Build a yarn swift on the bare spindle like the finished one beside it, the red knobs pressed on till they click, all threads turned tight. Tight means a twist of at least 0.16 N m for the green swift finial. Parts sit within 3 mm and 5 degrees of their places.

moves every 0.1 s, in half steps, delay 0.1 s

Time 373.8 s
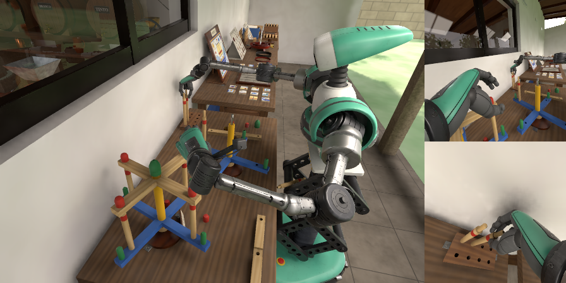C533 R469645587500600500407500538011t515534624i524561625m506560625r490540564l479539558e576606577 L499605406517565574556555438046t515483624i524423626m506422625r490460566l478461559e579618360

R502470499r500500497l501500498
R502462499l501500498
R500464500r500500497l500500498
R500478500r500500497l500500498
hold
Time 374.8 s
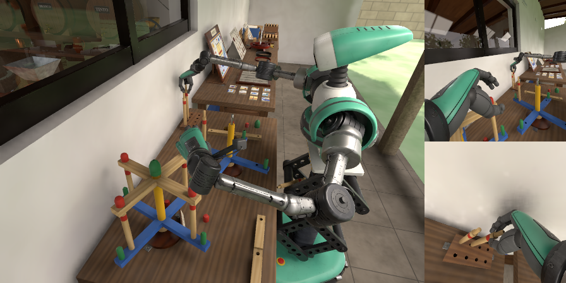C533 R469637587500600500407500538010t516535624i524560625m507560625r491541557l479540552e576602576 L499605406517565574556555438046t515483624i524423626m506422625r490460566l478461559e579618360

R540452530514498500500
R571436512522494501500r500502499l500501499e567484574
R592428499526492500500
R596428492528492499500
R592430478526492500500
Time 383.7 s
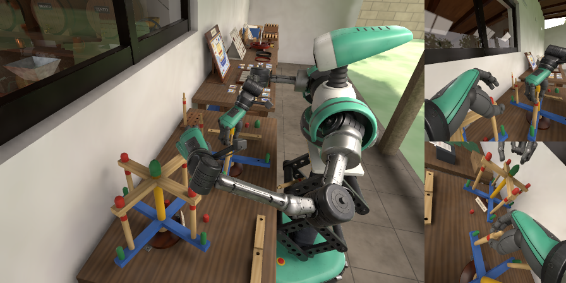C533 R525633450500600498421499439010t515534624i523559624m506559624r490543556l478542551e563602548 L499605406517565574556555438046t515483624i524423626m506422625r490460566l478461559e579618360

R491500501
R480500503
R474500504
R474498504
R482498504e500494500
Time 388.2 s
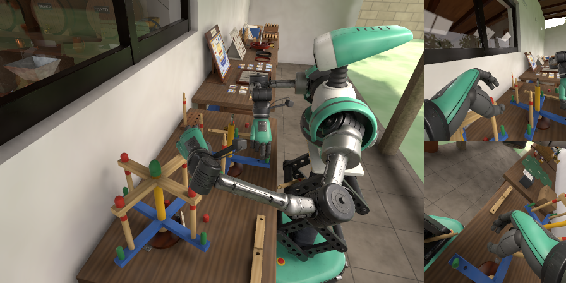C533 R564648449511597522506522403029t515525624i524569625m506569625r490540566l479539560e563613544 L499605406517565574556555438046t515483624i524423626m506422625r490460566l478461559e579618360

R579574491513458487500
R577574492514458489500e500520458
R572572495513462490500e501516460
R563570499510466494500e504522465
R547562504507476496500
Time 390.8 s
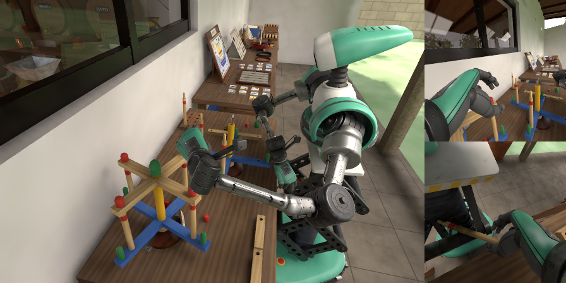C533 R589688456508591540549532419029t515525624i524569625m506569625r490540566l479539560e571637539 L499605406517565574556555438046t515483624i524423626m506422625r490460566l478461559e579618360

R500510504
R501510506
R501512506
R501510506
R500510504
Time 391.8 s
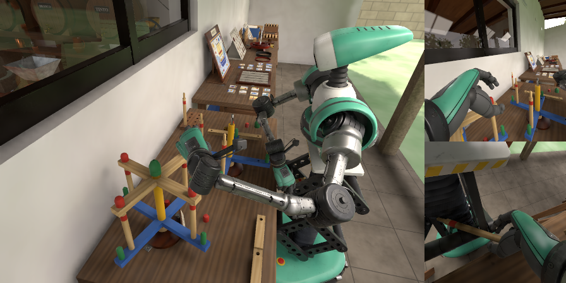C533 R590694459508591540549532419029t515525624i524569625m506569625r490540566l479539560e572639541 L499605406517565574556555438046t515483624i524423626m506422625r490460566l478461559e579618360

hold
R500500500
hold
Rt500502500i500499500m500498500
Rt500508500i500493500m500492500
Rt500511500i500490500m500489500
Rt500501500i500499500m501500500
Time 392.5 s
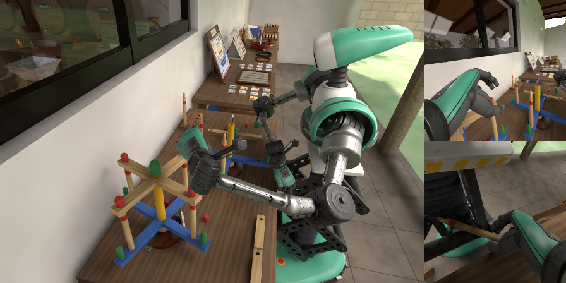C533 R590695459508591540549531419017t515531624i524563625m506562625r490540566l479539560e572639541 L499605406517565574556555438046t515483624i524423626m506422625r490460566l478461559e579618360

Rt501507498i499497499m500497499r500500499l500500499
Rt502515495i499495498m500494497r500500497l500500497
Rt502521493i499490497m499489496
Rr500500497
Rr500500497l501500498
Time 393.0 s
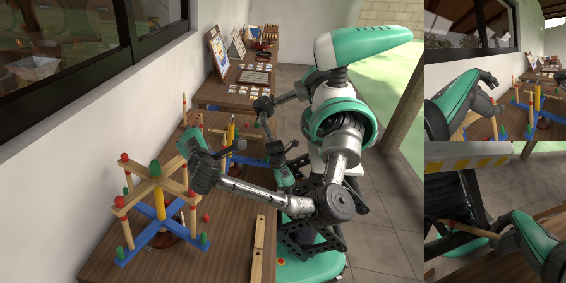C533 R590695459508591540549532419012t515534623i524561624m506561625r490540563l479540557e572639541 L499605406517565574556555438046t515483624i524423626m506422625r490460566l478461559e579618360

Rl501501498
Rr500500497l501501498
Rr500500497l500500498
hold
R500498500r500501497l500500498
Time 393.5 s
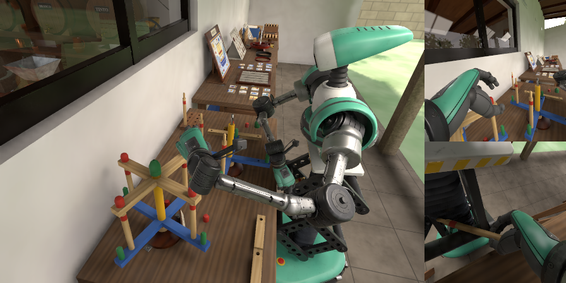C533 R590695459508591540549532419012t515535623i524561624m506561625r490540559l479540554e572639541 L499605406517565574556555438046t515483624i524423626m506422625r490460566l478461559e579618360

R497486499
R495474496
R495468496r499501499l500501499
R495470496
R496482498500498500500
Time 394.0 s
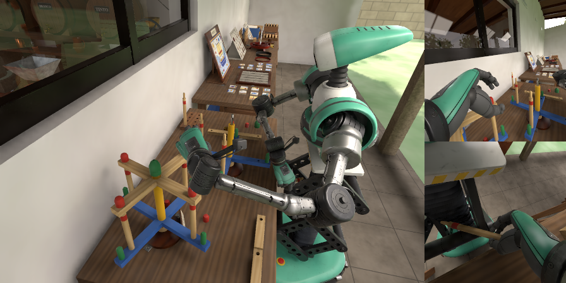C533 R589689458508591540549532419011t515535623i524561624m506561625r490541557l478541552e571637541 L499605406517565574556555438046t515483624i524423626m506422625r490460566l478461559e579618360

Rr500502499l500501499
R500498500
hold
hold
hold
R490480495t502521492i498490497m500489495
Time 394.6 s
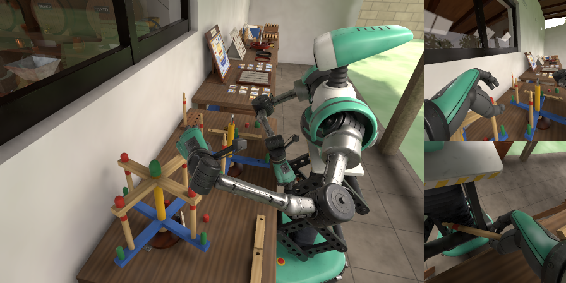C533 R589688458507591540550531419011t515535623i524561624m506561625r490543556l478542551e571637540 L499605406517565574556555438046t515483624i524423626m506422625r490460566l478461559e579618360

R479460489i498489497
R472446485t502522491i498488496m500488495
R469444484
R465442482502502499500t502523491
R462442481503504498500e480462472
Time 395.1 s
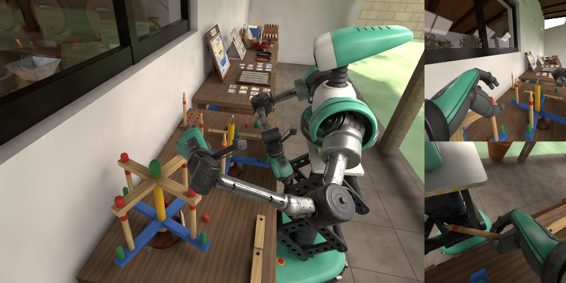C533 R581676454508591540549532419010t515535623i524560625m507561625r490543556l478542551e568632536 L499605406517565574556555438046t515483624i524423626m506422625r490460566l478461559e579618360

R456438478508504497500e474438466
R450434477511506498500e474418462
R446430474511508495500e479414459
R448430473508512495500e485416460
R451430474506518494500e492428468
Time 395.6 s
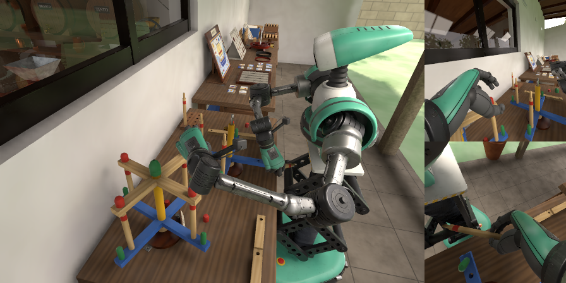C533 R569658448514587547545536419010t515535623i524560625m507561625r490543556l478542551e562612526 L499605406517565574556555438046t515483624i524423626m506422625r490460566l478461559e579618360

R454430475503524493500e497434476
R466438479495530492500e497450499
R478446483490534492500e497458518
R484454486486536492500e496472528
R490458487485536495500e498494534
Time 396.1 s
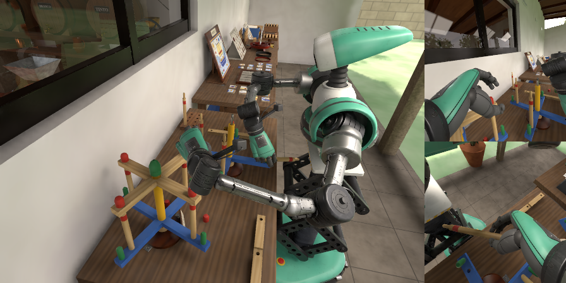C533 R561643442531588536524530408010t515535623i524560625m507561625r490543556l478542551e561600527 L499605406517565574556555438046t515483624i524423626m506422625r490460566l478461559e579618360

R493460488485538495500
R493460488485538495500
R493460488483536496500
R495460489482536497500
R494462487485536498500
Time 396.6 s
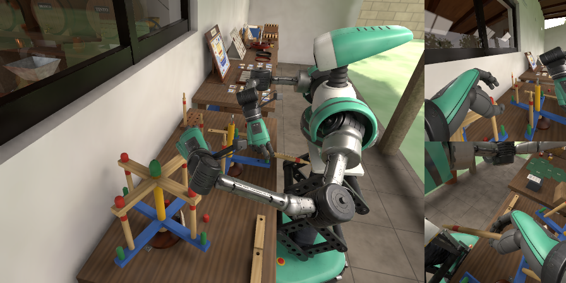C533 R560633438542590511493516401010t515535623i524560625m507561625r490543556l478542551e561600537 L499605406517565574556555438046t515483624i524423626m506422625r490460566l478461559e579618360

R493466488485536498500
R492470486486538497500
R492474486486538497500e505486535
R489478486485538495500e506486532
R489484486487538494500e506486529
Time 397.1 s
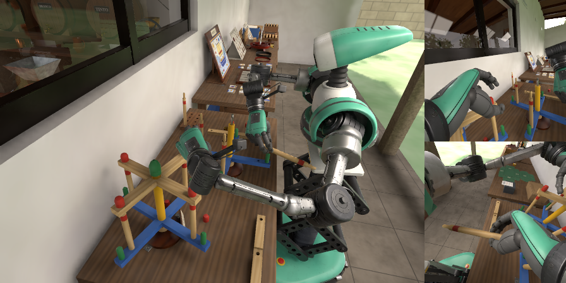C533 R557625433544588482457503410010t515535623i524560625m507561625r490543556l478542551e562597545 L499605406517565574556555438046t515483624i524423626m506422625r490460566l478461559e579618360

R489490486488536491500e505486520
R489496486488536491500e505486520
R486502485489536490500
R483506485488536489500
R483512485487536487500
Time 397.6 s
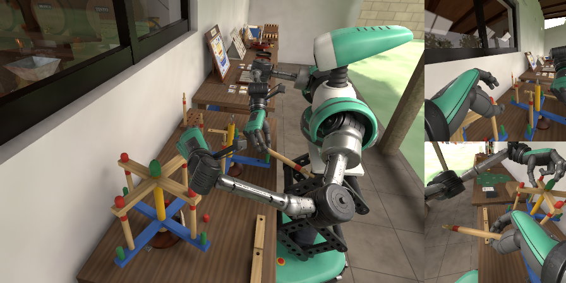C533 R554625429542582461433500426010t515535623i524560625m507561625r490543556l478542551e563594549 L499605406517565574556555438046t515483624i524423626m506422625r490460566l478461559e579618360

R483518485486536485500
R483522485486536485500
R482526486483534485500
R482528486483534485500
R482530486483534485500
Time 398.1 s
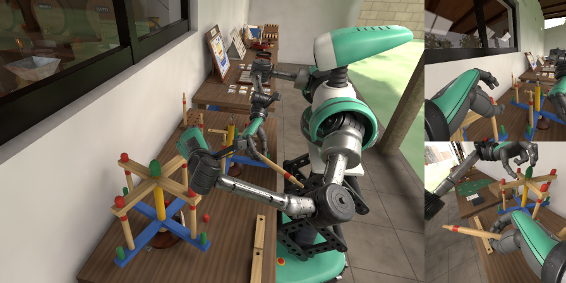C533 R549630424537570439413502450010t515535623i524560625m507561625r490543556l478542551e563596550 L499605406517565574556555438046t515483624i524423626m506422625r490460566l478461559e579618360

R482530486482534486500
R482532486482534486500
R483532485480534487500
R483530485479534489500
R484530486480534491500
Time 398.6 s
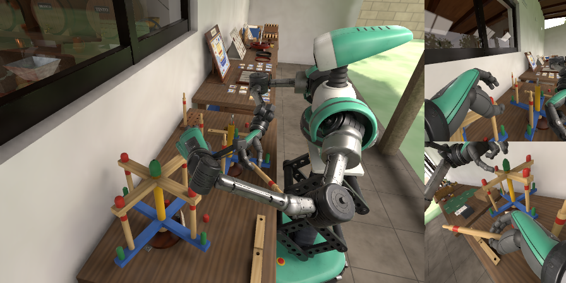C533 R544638419523554419403507477010t515535623i524560625m507561625r490543556l478542551e564615548 L499605406517565574556555438046t515483624i524423626m506422625r490460566l478461559e579618360

R484532486480534491500e520588478
R485532483479534492500e525588472
R485532483478534495500e532588468
R486530485479534497500e537584465
R488530484479532497500e538574462
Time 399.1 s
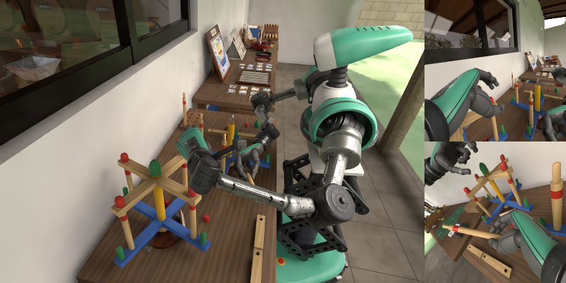C533 R539645414500537407401512505010t515535623i524560625m507561625r490543556l478542551e571637541 L499605406517565574556555438046t515483624i524423626m506422625r490460566l478461559e579618360

R490524487483528499500
R492516491488520500500
R497508495493512500500
hold
hold
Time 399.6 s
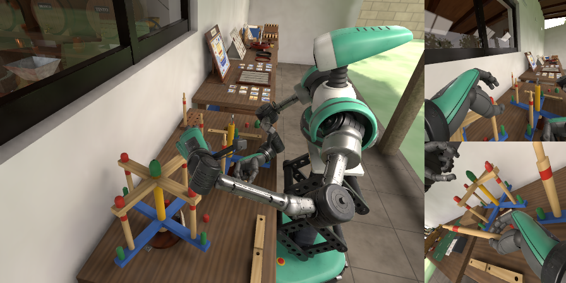C533 R537649412485527405403514519010t515535623i524560625m507561625r490543556l478542551e577647535 L499605406517565574556555438046t515483624i524423626m506422625r490460566l478461559e579618360

hold
L512496478503498493500i500501500m500501500e506506499
L524494452503494486500t500498500i500502500m500502500e520510495
L536492426506490480500t500495500i500503500e528516492
L545492410511486476500t500498500i500503500m500502500e534520491
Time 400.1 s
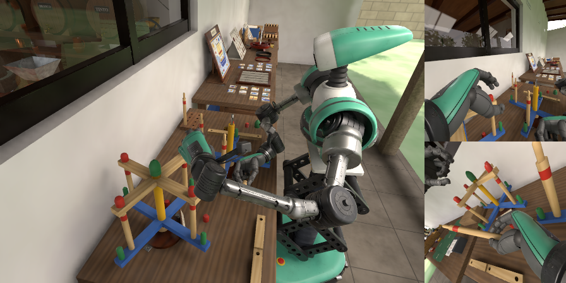C533 R537649412486527405403514519010t515535623i524560625m507561625r490543556l478542551e577647535 L503603398519562576563552442043t515482624i524425626m506424625r490460566l478461559e582620359

L553496403513486475500t500497500
L556504404512486474500t500492499i499505499m500505499r500500498l501499499
L560524411511486476500t500499500i500501500m500501500r501500500l501500500
L561546424506488480500t500494499i500504499m500503499r500500499
L559570447500494486500t500503500i500499500m500500501r500500501l500500501
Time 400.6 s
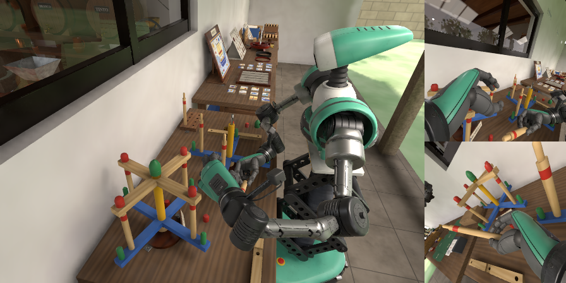C533 R537649412486528405403514519010t515535623i524560625m507561625r490543556l478542551e577647535 L517607375519549585580543457034t515477624i524429625m506427625r490460565l479461559e592629359

L551580468495498492500i500499500
L540574485492500495500
L529554494493500497500
Rt503522491m499487494 L515530498
hold
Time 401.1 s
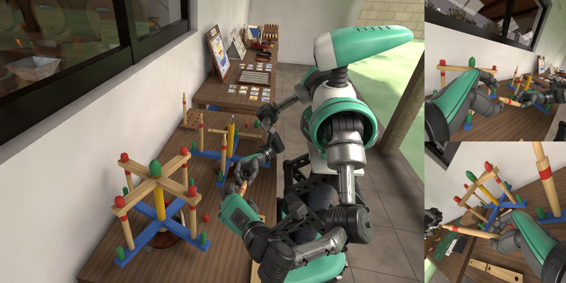C533 R537649412486528405403514519010t515535623i524560625m507561625r490543556l478542551e577647535 L526623370520552583582537457036t515479624i524428625m506427626r490460566l479461560e599638362

hold
hold
L499512517499502498500m500501499e507504500
L498524534500502496500t500496500i500502500m500503499l500500499e513514506
L500528542t500499500i500501500m500501500l501500500e516522511
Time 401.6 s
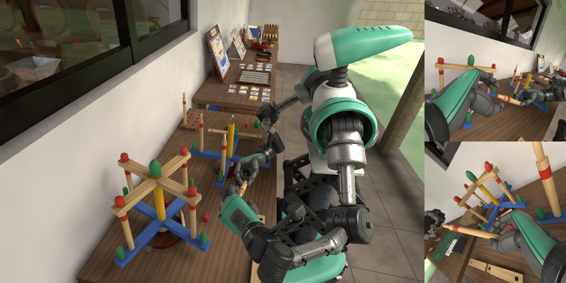C533 R537649412486528405403514519010t515535623i524560625m507561625r490543556l478542551e577647535 L526626373522552583582536456035t515478624i524428625m506429625r490460566l479461560e601639362

L505526542t500496500i500502500m500502500r500500499l500500499
L509524537500500500500t500499500r500500501l500500501
L508520532r500500501
L505512520t500494499i500504499m500504499r500500499l500500499
Lt500501500i500501500m500499500r500500499l501500500
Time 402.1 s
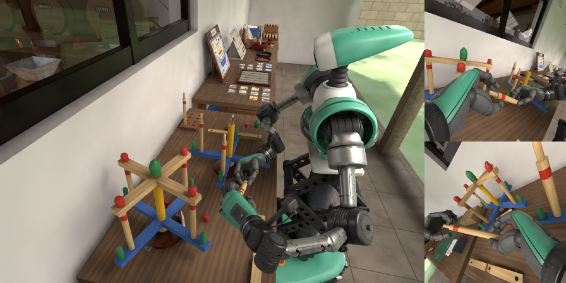C533 R537649412486528405403514519010t515535623i524560625m507561625r490543556l478542551e577647535 L528631382522552583582535456029t515475624i524431625m506431625r490460566l478461560e605645366

Lt500496500i500502500m500502500l501500499
Lt500501501i500500501m500501501r500500501l500500501
Lt500494500i500506500m500507500
Lt500494500i500508500m500507500
Lt500495499i500503499m500502499r500500499l500500499
Lt500501500i500501500m500501500r500500499l501500500
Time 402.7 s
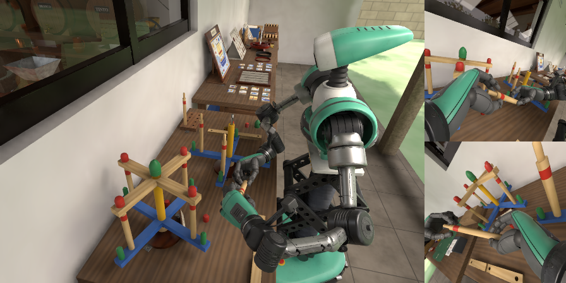C533 R537649412486528405403514519010t515535623i524560625m507561625r490543556l478542551e577647535 L528631382522552583582535456015t516468624i524438625m506437625r490460566l478461559e605645366

Lt500498500i500504500m500504500
Li500503501m500504501r500500501
Li500504500m500504500
Lt500499500i500500499m500501500
Lt500495498i499502499m500503498r500500498l500500499
Lt501490496i499504498m500505497r500500497l500500497
Lt501488496i499505498
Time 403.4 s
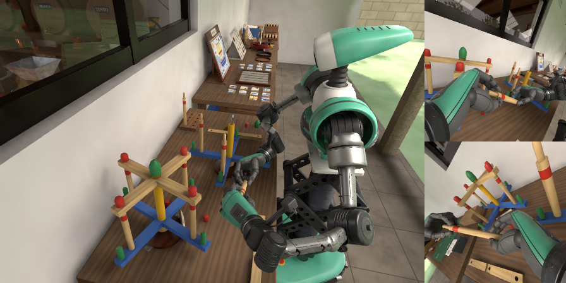C533 R537649412486528405403514519010t515535623i524560625m507561625r490543556l478542551e577647535 L528631382522552583582535456012t516467624i523441625m506440625r490460565l479461559e605645366

Lt500491498i500504499r500500497l501500497
Lt500493498r500500497l501499497
hold
Lr500500497l500500498
Lr500500497l500500498
hold
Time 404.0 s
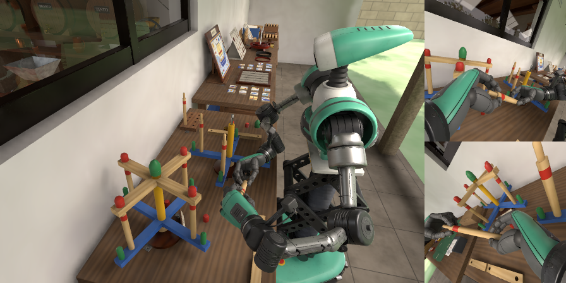C533 R537649412486528405403514519010t515535623i524560625m507561625r490543556l478542551e577647535 L528631382522552583582535456011t516466624i524442625m507440625r490460560l479460554e605645366

Lr500499498l500499498
Lt500491498m499505498r500499498
Lt500490497i499504499m499506498
Lt501489497r499499499l500499499
Li499505499
Lm500507497r500499499l500499499
Lr500498499
hold
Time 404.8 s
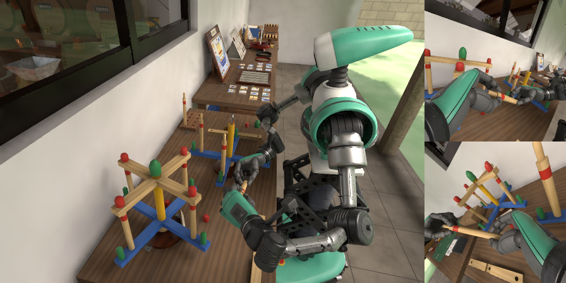C533 R537649412486528405403514519010t516535623i524560625m507561625r490543556l478542551e577647535 L528631382522552583582535456010t515466624i524443625m506440625r490457556l478458551e605645366

Rt502517494i498491497m499490496
Rt501506498i499497499m500497499
Rt500499500i500501500m500501500
Rt500499500i500501500m500501500
Rt500499500i500502500m500502500
Rt500498500i500502500m500502500
Rt500495500i500505500m500504500r500499501l500499501
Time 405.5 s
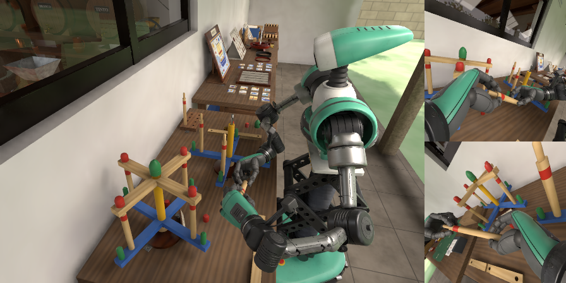C533 R537649412486527405403514519016t515532624i524563625m507564625r490543556l478542551e577647535 L528631382522552583582535456010t516466624i524443625m506440625r490457556l478458551e605645366

Rt500494500r500499502l500500503
Rr500498506l500499504
Rr500499504l501498506
R500498504t500497501i500503501m500503500r500497504
R503492527t500494501i500506501m500506500r500498503l500499502
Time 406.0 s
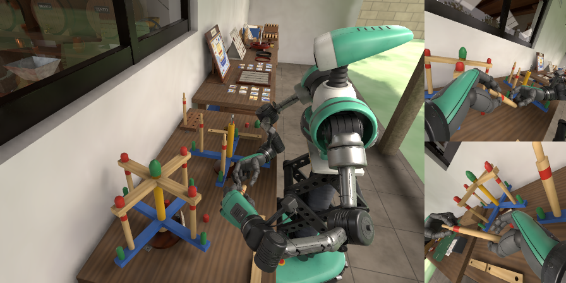C533 R537648412486527405403514519026t515526624i524568625m507567625r490540561l478540557e577647536 L528631382522552583582535456010t516466624i524442625m506440625r490457556l478458551e605645366

R507482550i500506500m500506500r500499503l500500502
R509456560502498499500t500496500r500500502e489474558
R509426556506494499500e474452554
R504400537509492499500r500501501e463434532
R502386518511492498500r500501501e457426510 L500500500
